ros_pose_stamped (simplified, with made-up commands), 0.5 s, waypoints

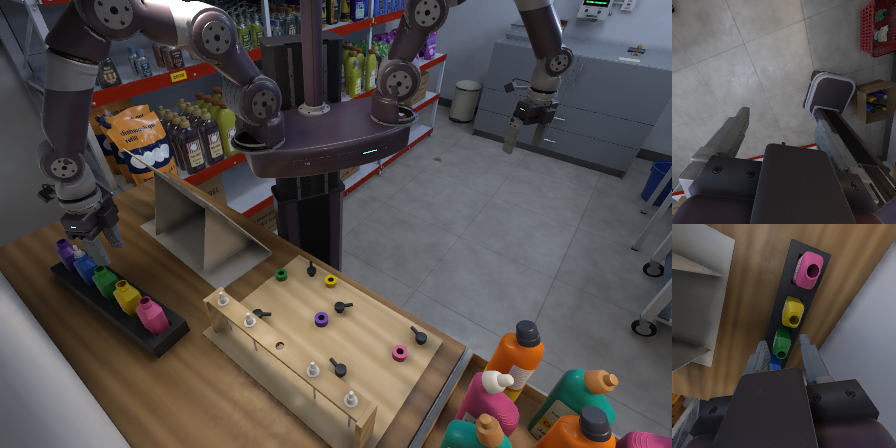R 163 -560 211, 0 0 -100, 88 -47 0, 44. L 238 498 296, 0 0 -100, 0 -100 0, 94. Base. Camera 881 -333 762, -71 30 -64, 39 92 1
right_pose: {position: {x: 0.1628, y: -0.5596, z: 0.2106}, orientation: {x: 0.857, y: 0.515, z: -0.002, w: 0.000}}
right_gripper: {position: 0.0441}
left_pose: {position: {x: 0.2385, y: 0.4984, z: 0.2955}, orientation: {x: -1.000, y: 0.000, z: 0.001, w: 0.000}}
left_gripper: {position: 0.0940}
base: {forward: 0.0000, left: 0.0000, turn_left: 0.000}

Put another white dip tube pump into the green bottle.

right_pose: {position: {x: 0.2585, y: -0.4786, z: 0.2141}, orientation: {x: 0.861, y: 0.509, z: 0.001, w: -0.003}}
left_pose: {position: {x: 0.2389, y: 0.4989, z: 0.2951}, orientation: {x: -1.000, y: 0.000, z: 0.000, w: -0.001}}
